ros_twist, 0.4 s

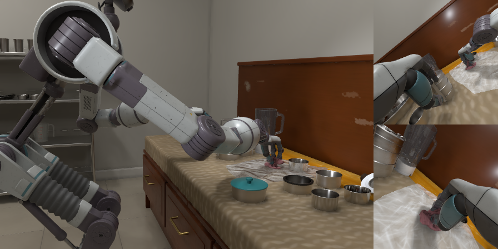R 923 238 598, 30 17 -94, 80 48 35, 2, tips 21 41 151, 30 64 154, 6 65 153. L 597 359 724, 48 12 -87, -85 -19 -50, 42, tips 22 -27 153, 30 -89 155, 6 -90 154. Base. Camera 278 -1213 1012, 14 98 -16, 99 -14 1

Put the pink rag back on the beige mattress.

right_twist: {linear: {x: -0.009, y: -0.006, z: 0.045}, angular: {x: 0.00, y: 0.00, z: 0.00}}
right_gripper: {position: 0.062}
right_thumb: {thumb_x: -0.001, thumb_y: -0.037, thumb_z: 0.004}
right_index: {index_x: -0.001, index_y: 0.042, index_z: -0.001}
right_middle: {middle_x: -0.001, middle_y: 0.045, middle_z: -0.002}
left_twist: {linear: {x: 0.000, y: 0.000, z: 0.000}, angular: {x: 0.00, y: 0.00, z: 0.00}}
left_gripper: {position: 0.042}
left_thumb: {thumb_x: 0.000, thumb_y: 0.000, thumb_z: 0.000}
left_index: {index_x: 0.000, index_y: 0.000, index_z: 0.000}
left_middle: {middle_x: 0.000, middle_y: 0.000, middle_z: 0.000}
cmd_vel: {linear: {x: 0.000, y: 0.000}, angular: {z: 0.000}}
